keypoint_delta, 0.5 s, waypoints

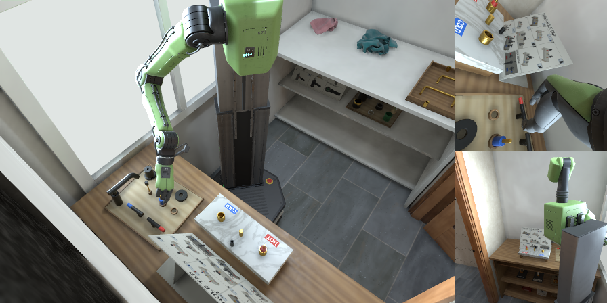R -279 1015 585, -33 94 -13, 20 -6 -98, 22, tips 15 21 125, 15 73 125, 6 43 74, -10 40 66. Camera 1160, -3 79 62, 100 3 0

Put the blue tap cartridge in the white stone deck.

R466533523501498504494504529t501507500i501491499m500500500r500500500
